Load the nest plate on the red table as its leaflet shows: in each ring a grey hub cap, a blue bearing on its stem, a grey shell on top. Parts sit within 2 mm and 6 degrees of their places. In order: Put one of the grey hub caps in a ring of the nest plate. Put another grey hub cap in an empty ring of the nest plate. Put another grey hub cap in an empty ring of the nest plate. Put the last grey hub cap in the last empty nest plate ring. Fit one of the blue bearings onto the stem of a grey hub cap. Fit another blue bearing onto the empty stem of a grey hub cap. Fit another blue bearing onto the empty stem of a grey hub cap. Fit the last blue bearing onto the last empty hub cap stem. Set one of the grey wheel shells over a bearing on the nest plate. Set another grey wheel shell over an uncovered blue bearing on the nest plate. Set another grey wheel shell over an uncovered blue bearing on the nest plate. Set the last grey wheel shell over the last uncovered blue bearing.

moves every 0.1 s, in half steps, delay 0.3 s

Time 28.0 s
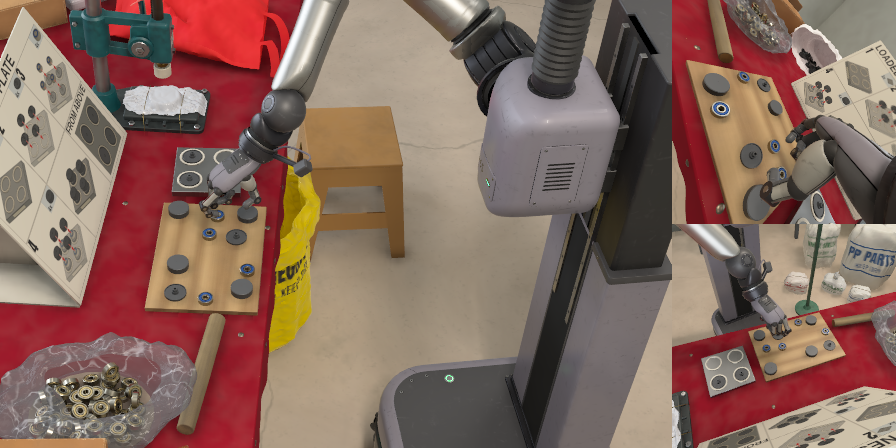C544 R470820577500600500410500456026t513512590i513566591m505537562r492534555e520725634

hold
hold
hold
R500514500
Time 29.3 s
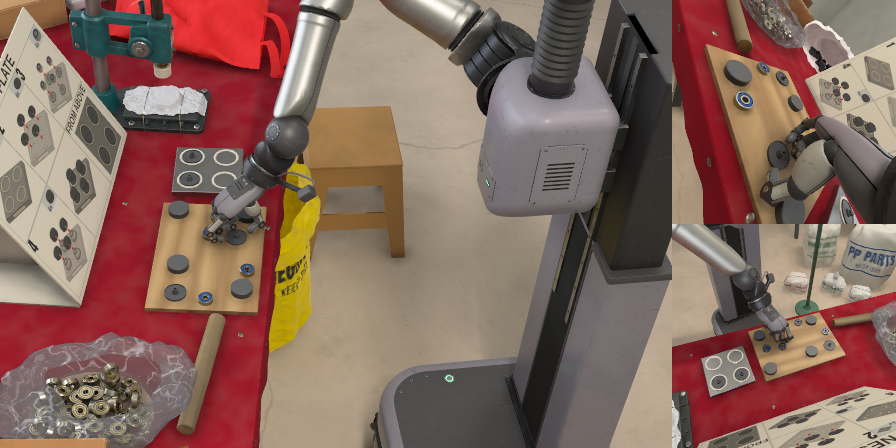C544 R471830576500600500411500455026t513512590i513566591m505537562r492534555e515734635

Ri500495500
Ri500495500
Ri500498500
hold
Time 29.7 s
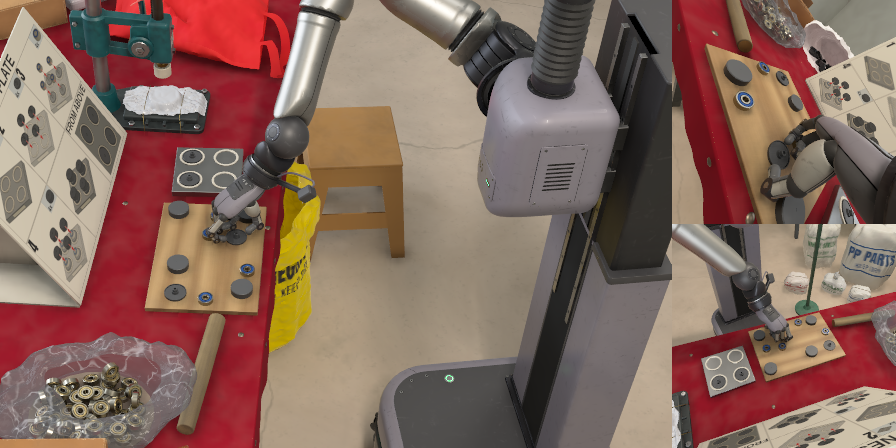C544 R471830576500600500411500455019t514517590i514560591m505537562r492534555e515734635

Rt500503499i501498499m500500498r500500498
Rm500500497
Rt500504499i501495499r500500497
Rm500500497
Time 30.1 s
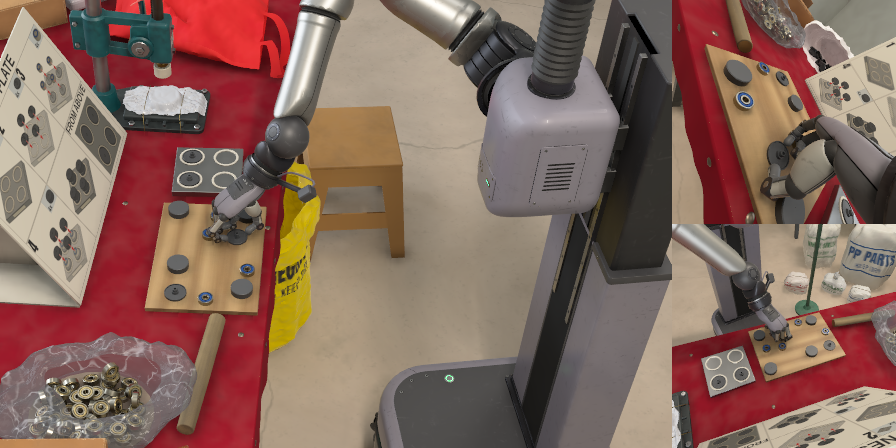C544 R471830576500600500411500455018t514517590i514560591m505537561r492534554e515734635

Ri500494499r500500498
Rt500504499m500500497r500500498
Rt500505499i501493498r500500498
hold
R501494498t500506498i501492497m500500498r500500498
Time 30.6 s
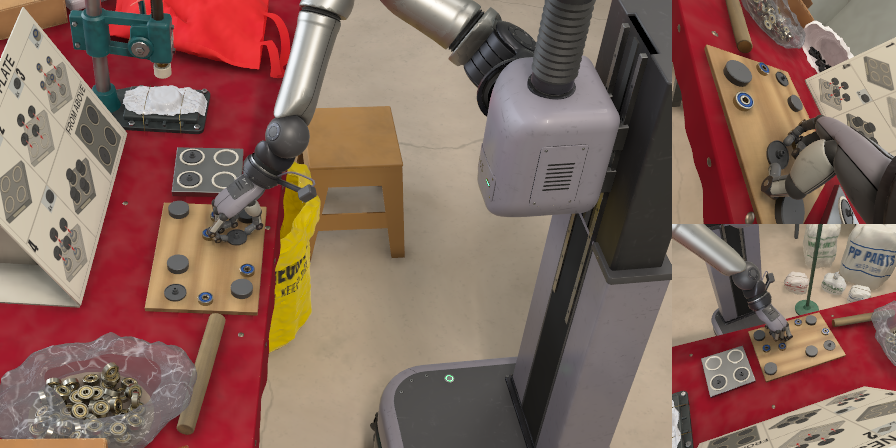C544 R471830576500600500411500455018t514518591i514560592m505537557r492534551e516734635

R501480498
R501458506e519464501
R497434518m500501498r500501498e533444506
R494432540502510501500e540442516
R491448565500524500500e541458529
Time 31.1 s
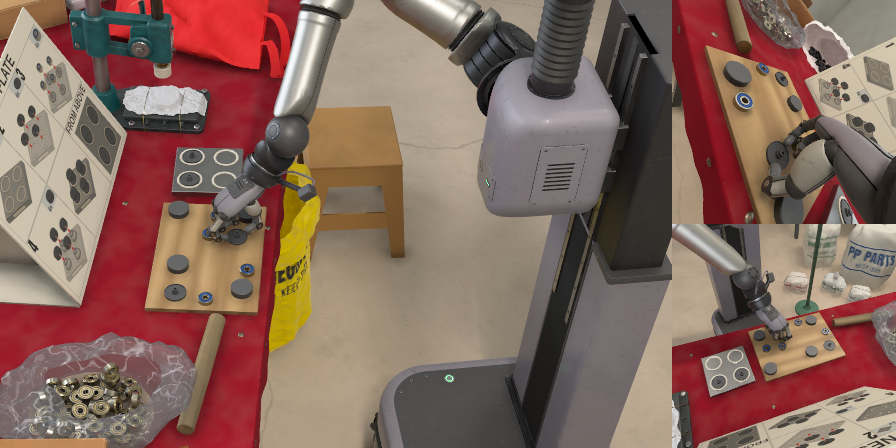C544 R471828576500600500410500455018t514518591i514559592m505537555r492534549e517731635

R488470582501536498500e535480540
R487486591501544498500r500501499e530496544
R487496594501546498500
R486498596502546501500
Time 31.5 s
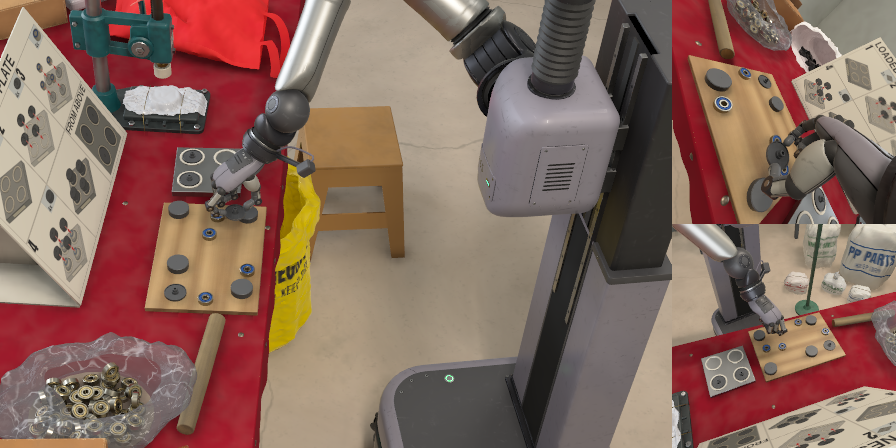C544 R469818584500600500407500463018t514518591i514559592m505538553r492535547e523724640

R486498596502546501500
R486498596502546501500
R484500594500546500500
R486502596500546500500e520512531
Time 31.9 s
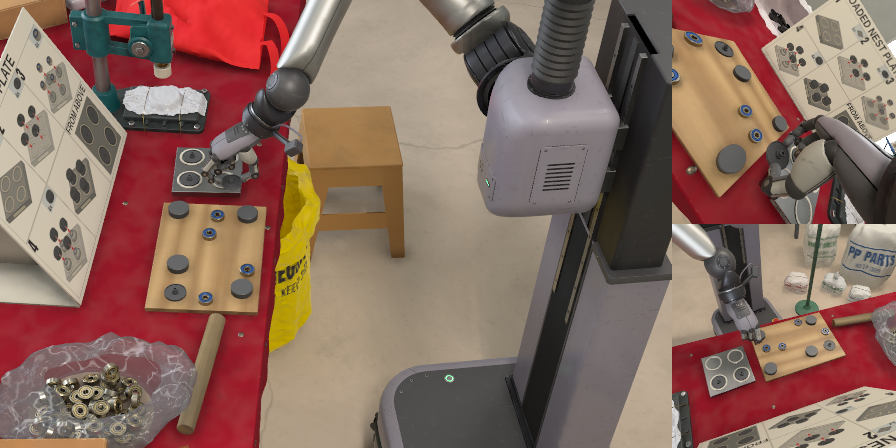C544 R467817600500600500401500489018t514518591i514559592m505538553r492536546e528724647

R487508587500538500500e515516528
R489520571e509522526
R494526547502510501500
R497526522
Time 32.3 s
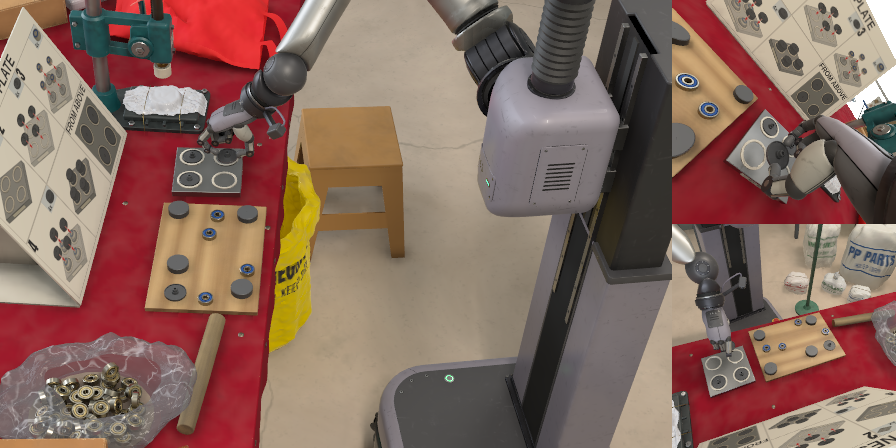C544 R464818617500600500401500516018t514518591i514559592m505538553r492536546e532726652

R500516507
R500508500
hold
hold
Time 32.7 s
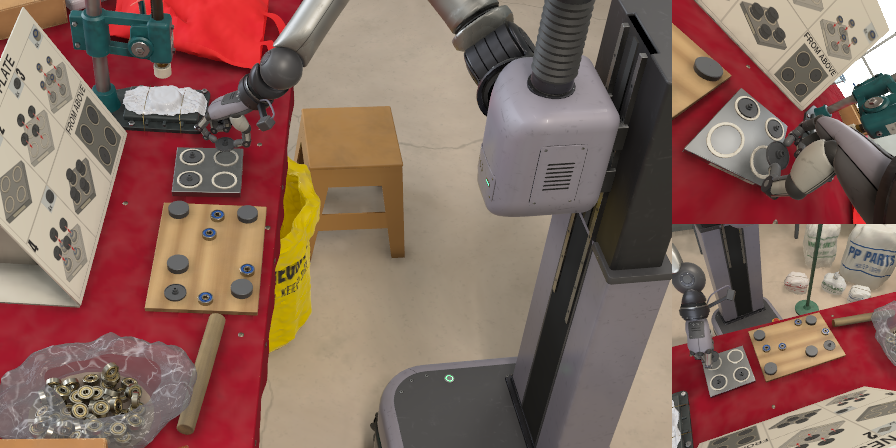C544 R463822625500600500403500523018t514518591i514559592m505538553r492536546e532729655

hold
R503512500496500499500
R504526501491500499500
R504536501
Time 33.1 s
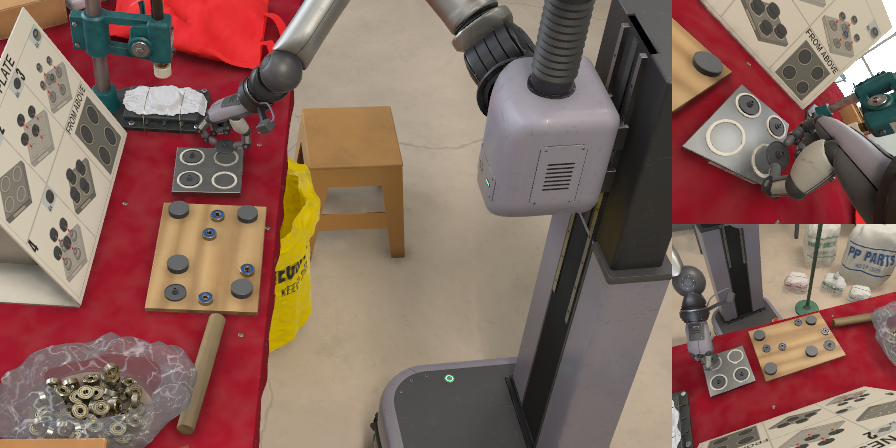C544 R463823625500600500403500523018t514518591i514559592m505538553r492536546e531729655

R503532500
R501520498
hold
hold
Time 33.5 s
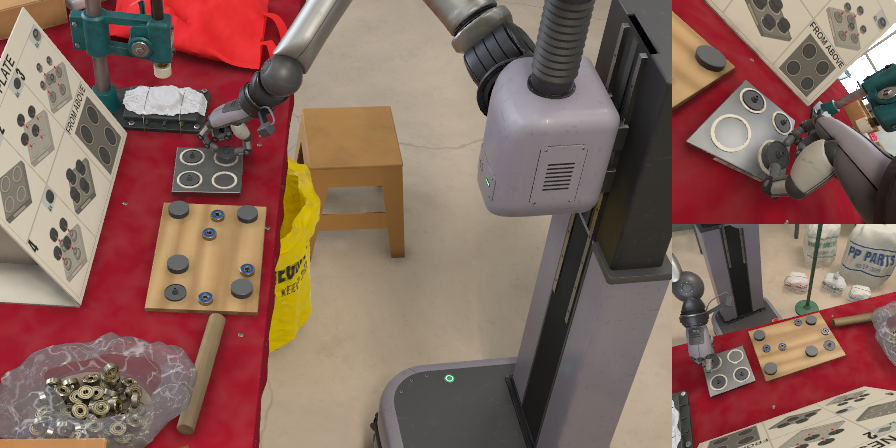C544 R463828625500600496403501523018t514518591i514559592m505538553r492536546e530733656

hold
Rt500503499i501496499
Rt500500499i500499500
Rt500498500i500502500
Rt500497500i500503500
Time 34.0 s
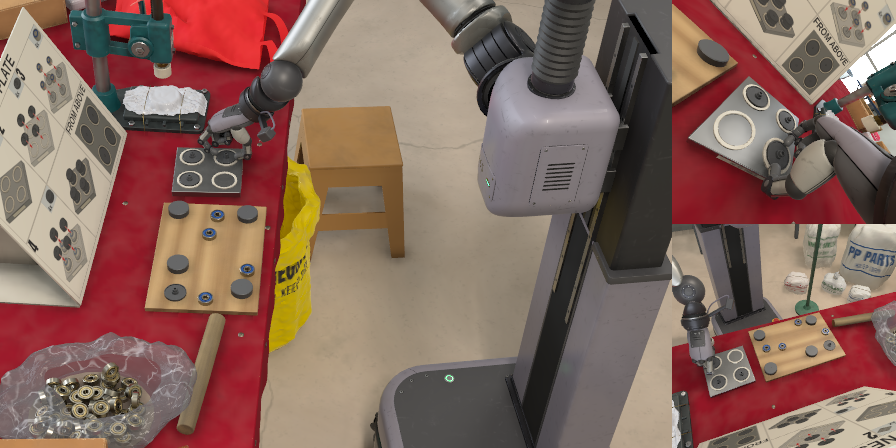C544 R463829625500600496403501523018t514518591i514559591m505538553r492536546e530734656

Rt499495500i499505500
Ri499506500m500499502r500499502
Ri499506500m500499505r500498505
Ri499505500m500498506r500498505
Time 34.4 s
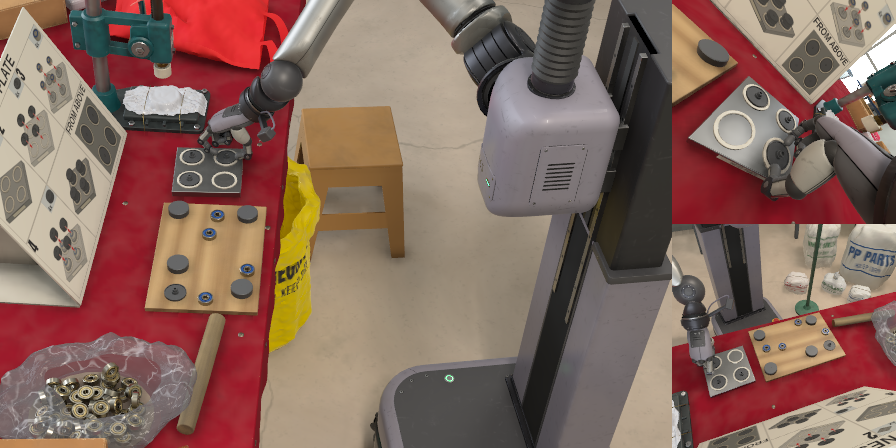C544 R463829625500600496403501523021t514515591i514561591m505538553r492536546e530734656

Ri500502500m500499506r500499505
Ri500499500m500500505r500500504
Rt500501500r500500503
Rr500500502
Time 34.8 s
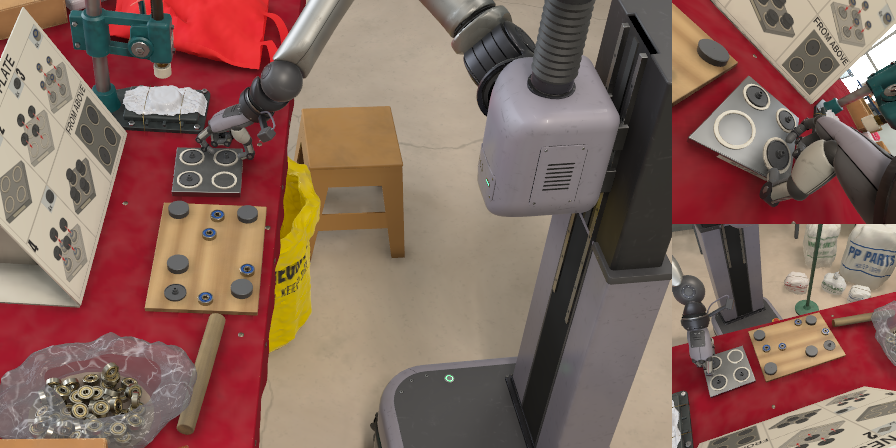C544 R463829625500600496403501523027t513512591i513567591m505536558r492534551e530734656

hold
Rr500500501
R501496498
R501484498
R500468497
R498446486
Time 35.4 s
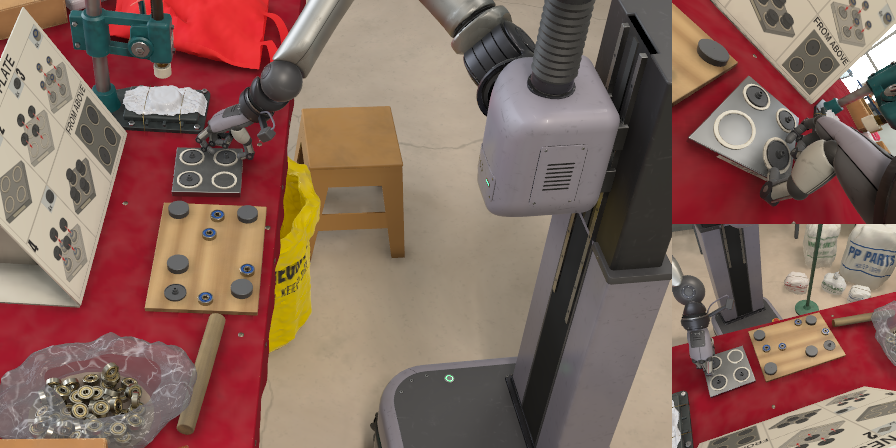C544 R463829625500600496403501523025t513513591i513566591m505536562r492534555e530734656

R495432469500498500500e513458485
R490438434500490500500
R485458404502480501500
R482478381502474501500
